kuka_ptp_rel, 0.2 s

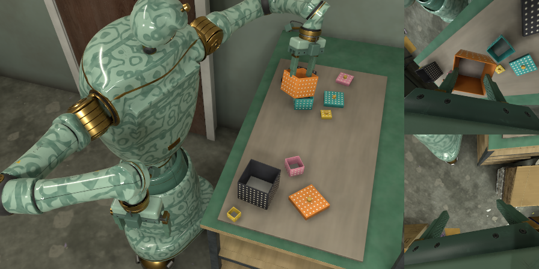R joints 141 74 -112 123 -114 118 -112, 419 -340 190, 0 0 -100, 87 50 0, 110. L joints -3 84 38 119 150 -118 48, 401 385 194, 10 -34 -93, 40 87 -28, 57. Torso joints 207. Camera 927 -596 1121, -48 46 -74, 74 67 -7

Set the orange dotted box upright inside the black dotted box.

R: PTP_REL {A1 -0.04, A2 -0.09, A3 -0.07, A4 -0.23, A5 0.03, A6 -0.08, A7 -0.12}
L: PTP_REL {A1 28.42, A2 -9.67, A3 -25.15, A4 -1.74, A5 1.85, A6 -6.53, A7 5.10}
L: GRIP(61.2)
